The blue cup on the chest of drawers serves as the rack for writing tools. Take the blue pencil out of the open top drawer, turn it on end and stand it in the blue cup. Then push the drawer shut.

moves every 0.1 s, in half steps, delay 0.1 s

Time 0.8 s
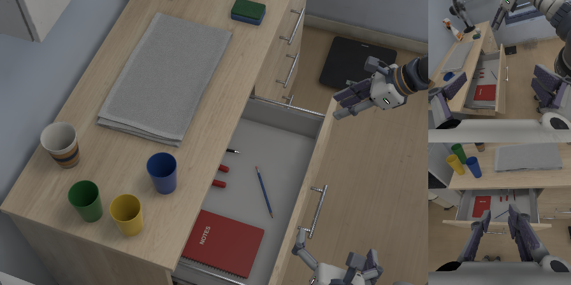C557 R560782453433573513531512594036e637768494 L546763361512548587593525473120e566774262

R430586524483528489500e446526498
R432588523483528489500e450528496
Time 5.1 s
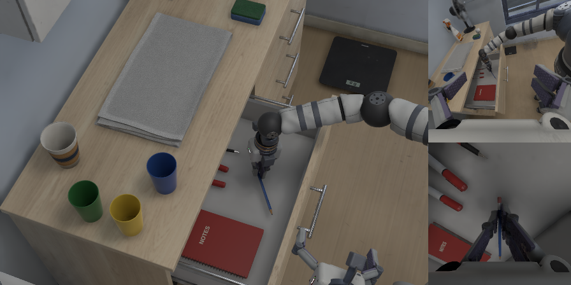C557 R517876468488599501596512527007e590804471 L546763361513548587593525472120e566774263

R478394476509482513500e510450523
R472392476511480517500e507448515
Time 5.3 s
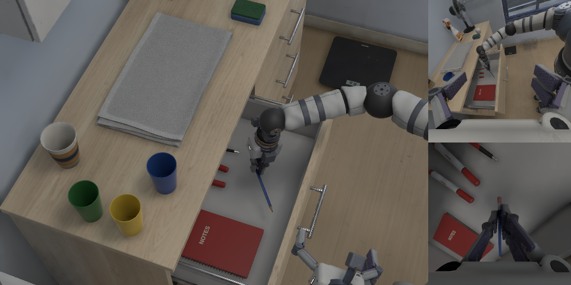C557 R514865466482598503593516533007e591799474 L545763361513548587593525472120e566774263

R472396474513480517500e503452508
R468396474514478519500e500452504
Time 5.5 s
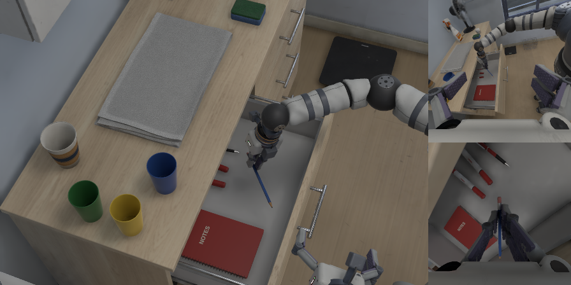C557 R511854463476597506590520540007e591794475 L546763361513548587593525472120e565774263

R466400475514478519500e498456498
R464404475516478521500e496458494
